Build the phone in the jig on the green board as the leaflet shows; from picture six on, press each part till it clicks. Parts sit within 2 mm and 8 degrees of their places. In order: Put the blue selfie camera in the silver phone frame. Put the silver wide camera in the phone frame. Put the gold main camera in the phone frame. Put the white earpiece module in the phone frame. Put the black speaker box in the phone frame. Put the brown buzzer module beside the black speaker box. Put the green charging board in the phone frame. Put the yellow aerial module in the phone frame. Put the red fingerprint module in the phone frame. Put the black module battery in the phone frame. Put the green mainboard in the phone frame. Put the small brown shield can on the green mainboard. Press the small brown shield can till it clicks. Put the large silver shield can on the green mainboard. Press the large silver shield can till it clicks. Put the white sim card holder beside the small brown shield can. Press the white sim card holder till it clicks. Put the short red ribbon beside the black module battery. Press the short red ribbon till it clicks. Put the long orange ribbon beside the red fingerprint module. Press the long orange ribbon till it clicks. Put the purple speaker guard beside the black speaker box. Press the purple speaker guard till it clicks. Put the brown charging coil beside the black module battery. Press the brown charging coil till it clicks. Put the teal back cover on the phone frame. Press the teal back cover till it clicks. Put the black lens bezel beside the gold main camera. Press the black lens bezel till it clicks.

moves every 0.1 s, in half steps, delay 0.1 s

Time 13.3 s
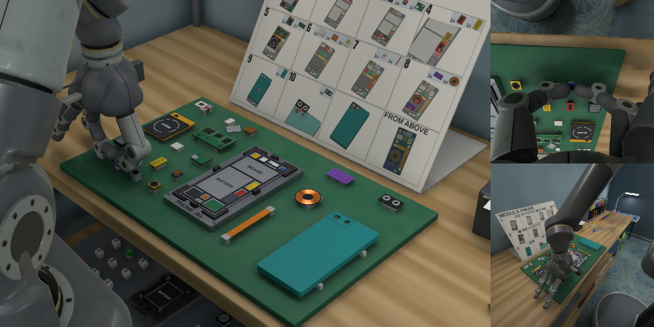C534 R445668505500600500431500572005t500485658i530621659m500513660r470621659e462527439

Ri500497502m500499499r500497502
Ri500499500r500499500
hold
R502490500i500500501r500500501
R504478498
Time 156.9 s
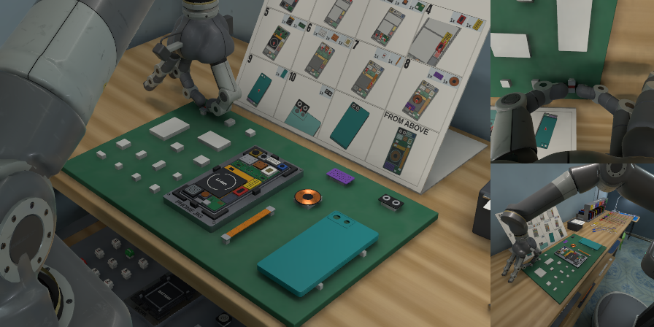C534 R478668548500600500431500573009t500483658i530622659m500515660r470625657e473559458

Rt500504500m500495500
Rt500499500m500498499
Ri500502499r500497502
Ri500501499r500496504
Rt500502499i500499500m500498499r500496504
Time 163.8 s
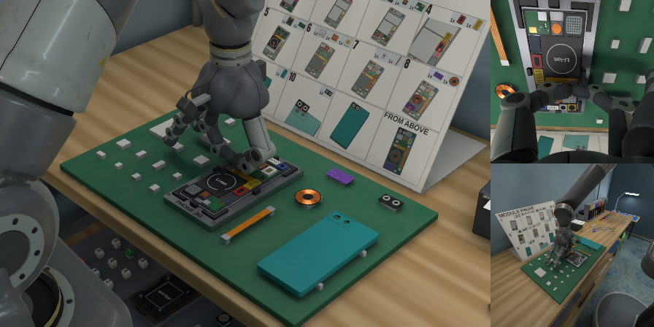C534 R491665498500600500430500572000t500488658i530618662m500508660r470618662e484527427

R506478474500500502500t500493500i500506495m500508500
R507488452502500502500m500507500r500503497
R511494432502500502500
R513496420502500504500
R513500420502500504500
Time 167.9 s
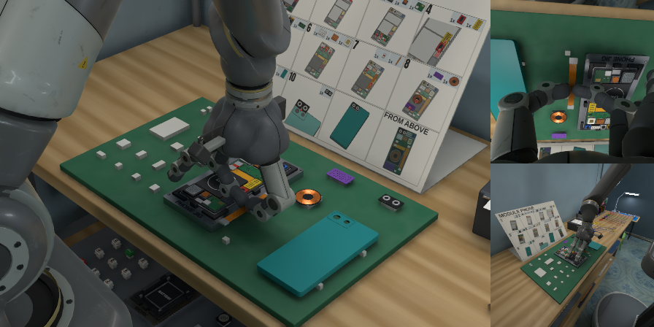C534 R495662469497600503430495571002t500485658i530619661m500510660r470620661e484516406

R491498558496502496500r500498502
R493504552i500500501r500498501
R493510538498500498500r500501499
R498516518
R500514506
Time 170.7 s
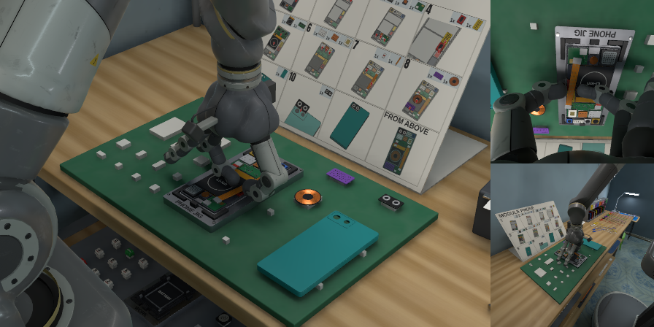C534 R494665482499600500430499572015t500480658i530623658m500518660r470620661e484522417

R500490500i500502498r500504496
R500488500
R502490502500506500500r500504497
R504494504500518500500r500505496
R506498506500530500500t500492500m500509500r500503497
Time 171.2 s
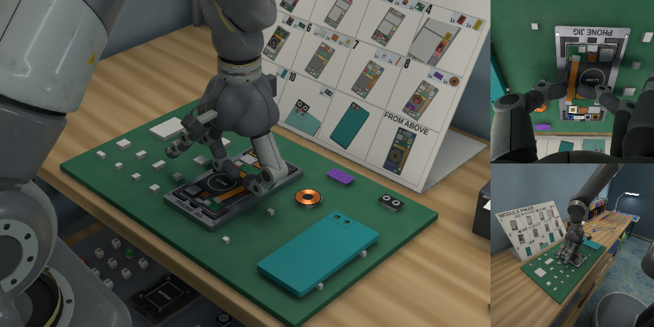C534 R494663482499600501433499574015t500480658i530623659m500518660r470623658e483520416

R506498506500542500500t500485502m500515500
R506498504498550498500
R506500506498550498500t500491501r500503497
R506500506500552500500
R506500506500552500500t500499499
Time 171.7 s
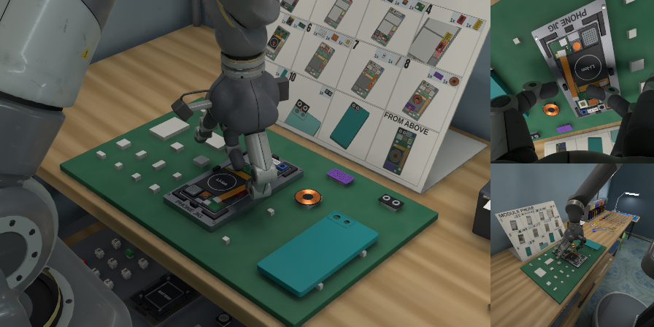C534 R496662484500600500475500597043t500466659i530623659m500532660r470622659e479520419

R506500506500550500500
R506500506498550500500
R506500506498552500500
R506500506500552500500
R506500504500550500500
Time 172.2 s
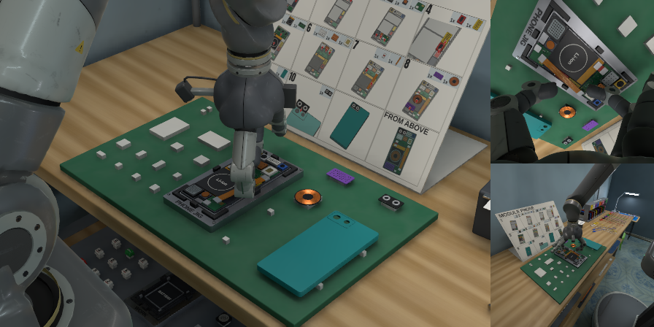C534 R497662485500600499520501598044t500465658i530623659m500533660r470622659e477521422

R506500506500550500500
R506502506498550500500
R506502506498550500500
R506504504500542500500
R504506504500530500500
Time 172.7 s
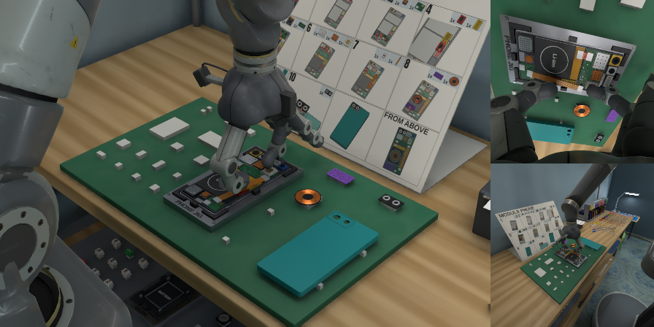C534 R499663487499600498563502577044t500465658i530623659m500533660r470622659e474521426

R504506502500518500500
hold
R500500500
hold
hold
R500490500500498500500
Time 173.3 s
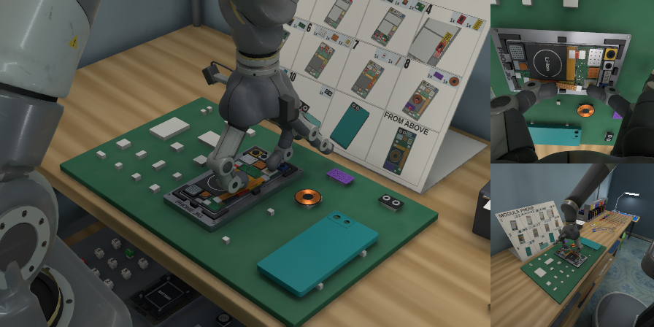C534 R500664487498600499572502570044t500465658i530623659m500533660r470622659e474522427

R500480498500492500500t500506500i500502498m500495500r500502498
R498480498500478500500t500514500m500488500
R496486498500462500500m500488500
R496490496500452500500t500510500m500489500
R496492494502450500500t500497499i500502498m500499499r500502498
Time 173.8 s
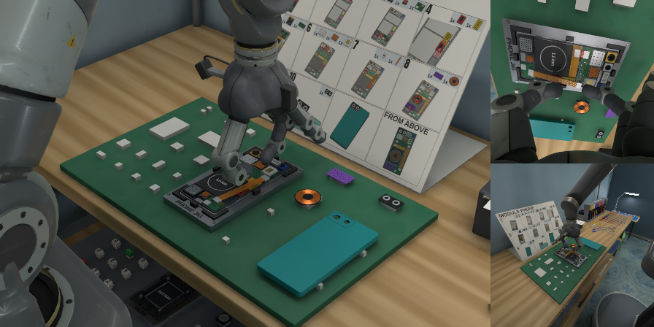C534 R499660487499600498559502581025t500475658i530622659m500523660r470622660e473520424

R494494494502448500500t500497499i500501499m500500499r500501499
R494496494500448500500t500501500i500503497m500498500r500503497e516498484
R492496494500448500500t500504500r500504496
R494498492500448500500t500502500m500500501
R492498492500448500500t500501499i500502498m500499499r500503497
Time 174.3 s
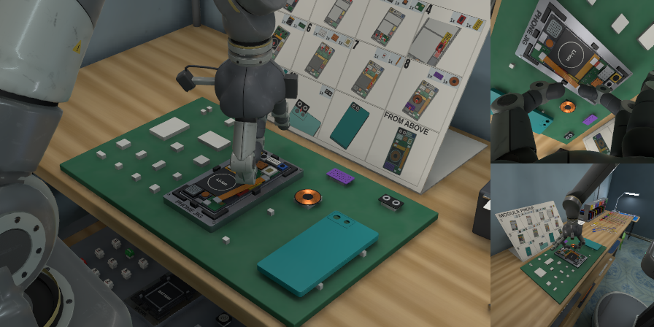C534 R497659486500600499513501599018t500477658i530621660m500519660r470620661e477519420

R492500492500448500500t500503500i500504497m500499500r500505496
R492500492500448502500t500500499i500503497m500498499r500504497
R494500492502448502500i500501499r500503498
R492502492502450500500t500501500i500502498m500499500r500503497
R492502492500454500500t500501500i500499500m500499500r500501499
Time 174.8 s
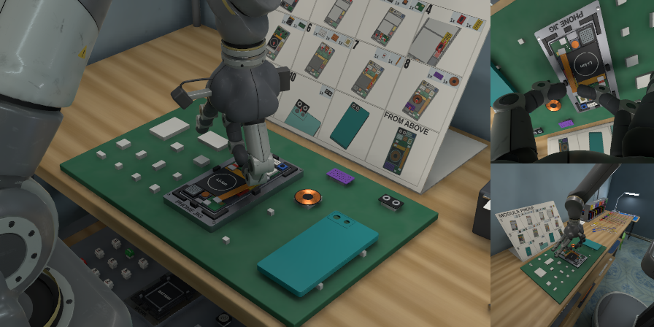C534 R495658483500600500463500593015t500479657i530623658m500517660r470623659e479519416

R492506494500466500500i500498502r500499500
R496510496500478500500i500497503
R498506496t500501501i500502498m500500501r500505496
R498502498500498500500r500508493
hold
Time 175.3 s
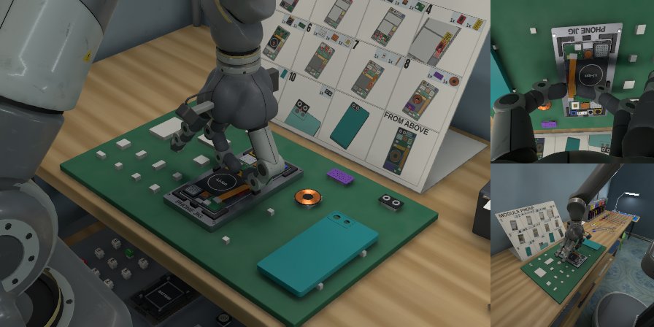C534 R494660482500600500439500579013t500480658i530621660m500517660r470618663e481519415

Rt500501500r500504497
R500502500502500502500
R500510498510502508500
R502520496518502514500
R504520498514502510500
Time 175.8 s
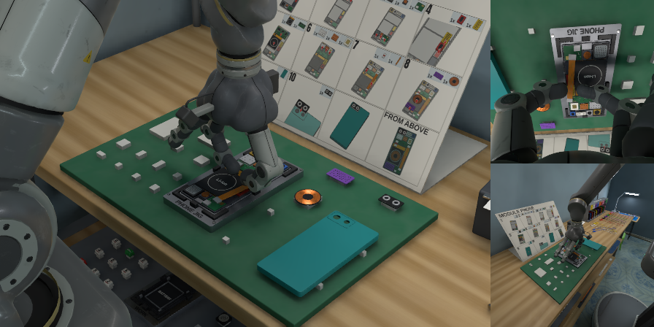C534 R493661482497600503439496579013t500481658i530624657m500517660r470625657e483519414

R500516500
R498512502
R500508500
hold
hold
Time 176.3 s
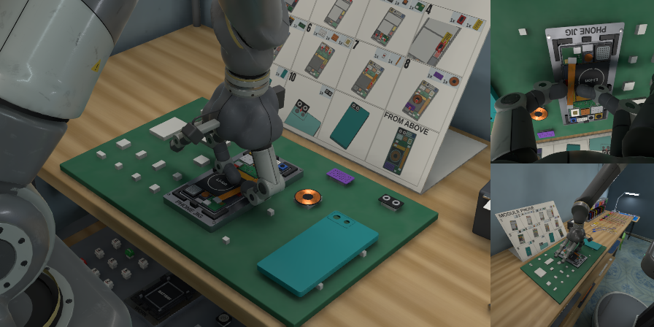C534 R494665482493599509440489579013t500481658i530624657m500517660r470625657e487521413

Rt500504500m500495500
Rt500505500
Rt500505500m500494500
Rt500504500m500494500
Rt500504500m500495500
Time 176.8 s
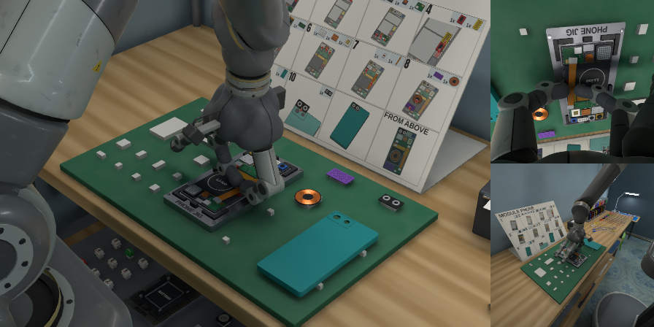C534 R494665482493599509440489579004t500485658i530624657m500512661r470625657e487521413

Rt500499500m500499499
Rt500500499i500498502m500498498r500497502
Ri500497503r500496504
Ri500496503r500495504
Ri500496504r500496504
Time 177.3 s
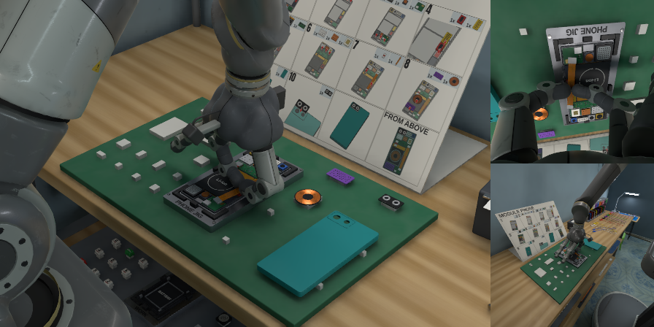C534 R494665482493599509440489579000t500486658i530623658m500509660r470623658e487521413

hold
R500498500
R500490500500498500500i500500499r500501499
R500482500498496498500
R500484500492490492500
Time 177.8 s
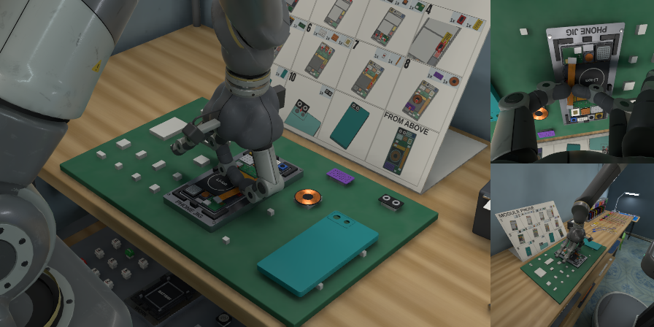C534 R494664482493599509439489579000t500486658i530618663m500509660r470619662e486520412

R498494502486482488500
R498506502488484492500
R500514502492492496500
R502512498
hold
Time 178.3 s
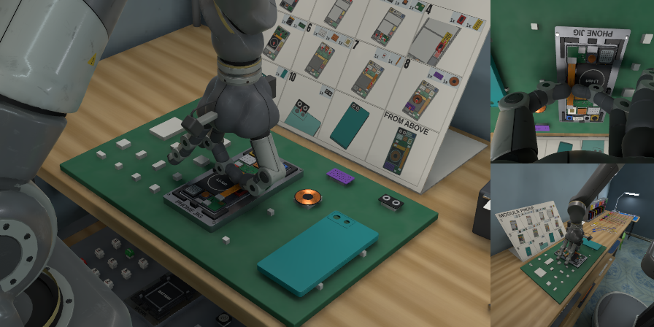C534 R494664482499600500431499572000t500486658i530615665m500509660r470618663e484521417

hold
hold
R500500500500498498500
hold
R498502500
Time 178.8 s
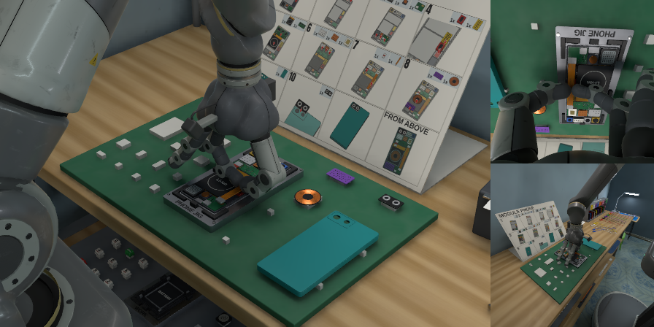C534 R494664482500600500430500572000t500486658i530615665m500509660r470618663e483521417

hold
R500504500
hold
R500502500
hold
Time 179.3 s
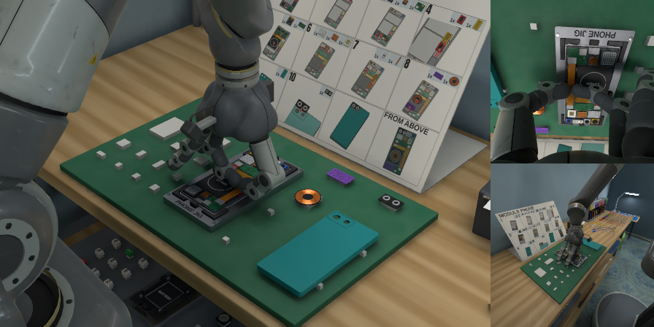C534 R493665482500600500430500571000t500486658i530615665m500509660r470618663e483522418

hold
Ri500505496m500499500r500502498
Ri500502499r500501499
Rt500499500i500500501m500501500r500501500
Rt500497500i500499501m500503500
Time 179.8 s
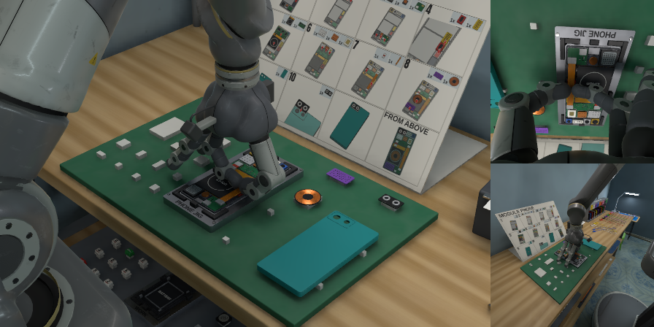C534 R493665482500600500430500571000t500486658i530617664m500509660r470616664e483522418

Rt500496500m500504500
Rt500495500m500505500r500500501
Ri500504496m500507500r500503498
Ri500507494r500505496
Ri500507494r500505495
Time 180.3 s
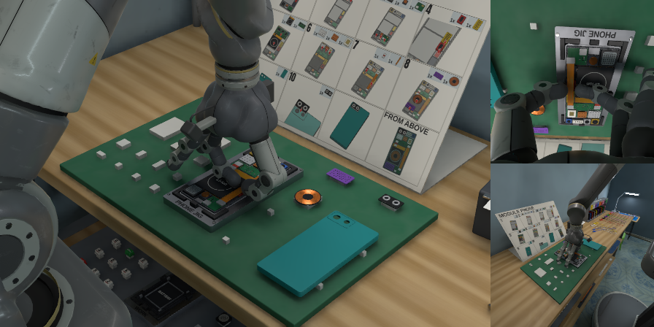C534 R493665482500600500430500571011t500481658i530617664m500516660r470619662e483522418

Ri500506495r500504496
Rr500503497
R500496500r500503497
R500492500i500501499
R500488500
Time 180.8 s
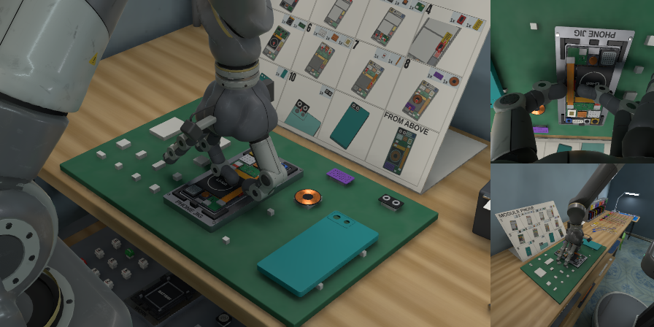C534 R493664482500600500430500571015t500480658i530624657m500518660r470619662e483521418

R500488500500498500500r500503497
R504490502500488502500r500503497
R506494506500474502500t500496500m500504500r500503497
R508498506500462500500t500487500m500513500r500503497
R506500506502454500500t500486500m500514500
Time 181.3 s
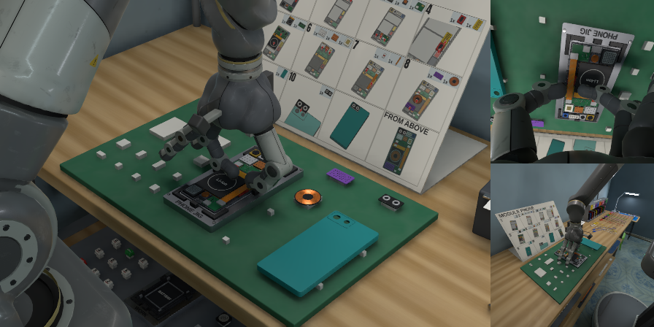C534 R495662483500600500418500558023t500476658i530625657m500522660r470617664e485521416

R506500504502450500500
R506500504500448500500t500494501
R506500506500448500500t500497500r500506495
R504500506500450502500t500499500
R506500504500450502500
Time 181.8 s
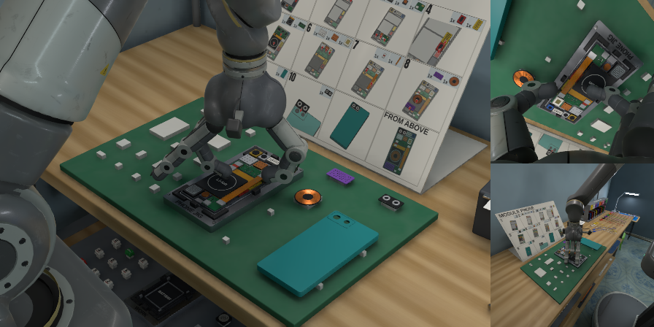C534 R496662484499600500401499517044t500465658i530625657m500533660r470617664e489523415

R508500504500450500500r500505496
R506500506500450500500r500505496
R504500506500448500500r500505496
R506500504500448500500r500504496
R506502504500450502500
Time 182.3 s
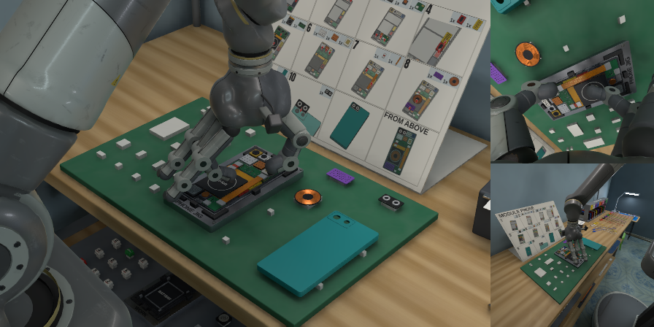C534 R497662485499600499405499468044t500465658i530625657m500533660r470622659e494526413

R506502506500450502500
R506502504500454500500
R504504504500464500500
R504508504500476500500
R502506502500488500500
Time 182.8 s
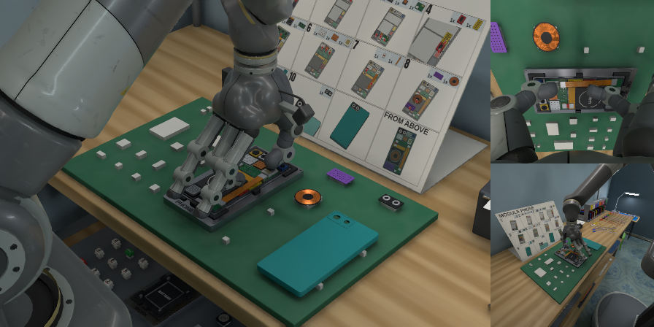C534 R499663487499600499426498432044t500465658i530625657m500533660r470624657e498529412

hold
hold
hold
R502504500500500500500
R500508500
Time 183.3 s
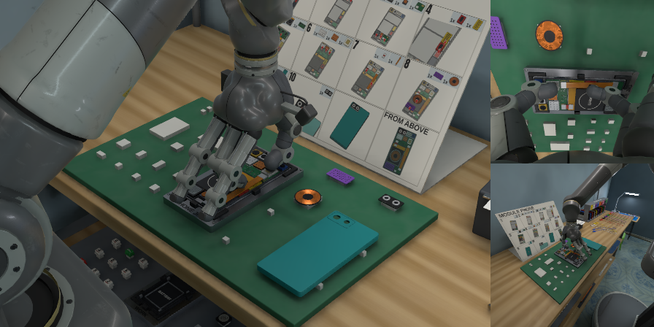C534 R499664487499600499429498430044t500465658i530625657m500533660r470624657e499530413

R500508500
R500508500
R500510500
R500512500
R500516500
